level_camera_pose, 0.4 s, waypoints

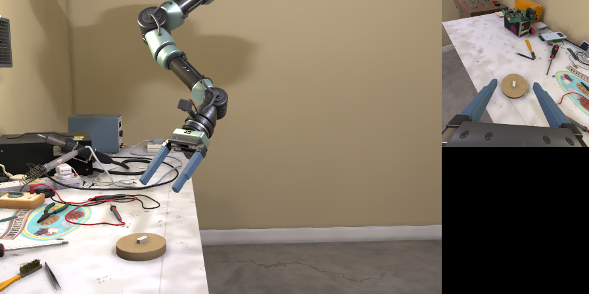R -120 242 867, -45 63 -64, -82 0 57, 80. Camera 373, 0 19 98, 100 -2 0
R470560467455563436418500557080

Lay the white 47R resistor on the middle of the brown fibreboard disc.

done
